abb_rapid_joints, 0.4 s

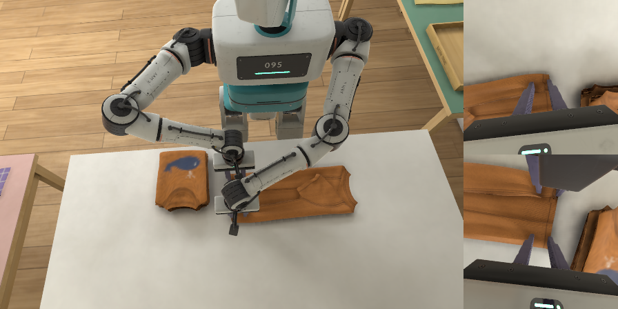R joints 103 33 -119 124 83 -66 88, 353 -124 26, 5 0 -100, 4 -100 0, 36. L joints 81 -15 -93 48 86 -85 -114, 478 -120 22, -5 -1 -100, 4 -100 0, 34. Torso joints 315. Base. Camera 716 -94 1006, -42 -4 -90, 2 100 -5
T_ROB_R: MoveAbsJ [102.5,33.4,-119.3,124.1,83.0,-65.6,87.8], vmax, fine, tool0;
T_ROB_R: g_MoveTo 36.1;
T_ROB_L: MoveAbsJ [81.1,-15.4,-92.7,47.7,86.4,-84.9,-114.4], vmax, fine, tool0;
T_ROB_L: g_MoveTo 34.4;
Set_torso [315.4];
Set_base [0.0,0.0,0.0];

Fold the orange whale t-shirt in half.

T_ROB_R: MoveAbsJ [102.1,33.3,-119.5,124.0,82.5,-65.3,88.1], vmax, fine, tool0;
T_ROB_L: MoveAbsJ [80.9,-15.4,-92.8,47.6,86.3,-84.6,-114.5], vmax, fine, tool0;
